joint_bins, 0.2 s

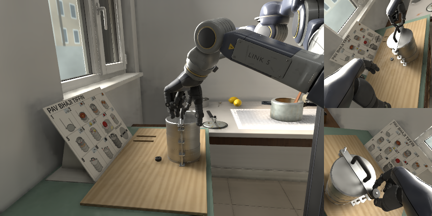R joints 42 89 -110 119 42 -55 71, 435 -78 190, 3 1 -100, 91 41 3, 7, tips 5 30 125, 23 60 126, 7 44 73, -10 41 65, -22 40 58. L joints 82 62 -78 118 79 -77 -15, 401 234 247, 0 0 -100, -71 70 0, 84, tips 15 3 124, 23 -96 125, 7 -97 126, -10 -40 66, -21 -39 60. Torso joints 634. Base. Camera 354 830 429, 18 -95 -25, -98 -18 -5

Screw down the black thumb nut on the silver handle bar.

128 128 128 128 128 128 128 0 131 129 127 127 129 128 128 128 128 128 128 128 128 128 128 128 128 128 128 128 128 128 223 128 128 128 128 128 128 128 128 128 128 128 128 128 128 128 128 128 128 128
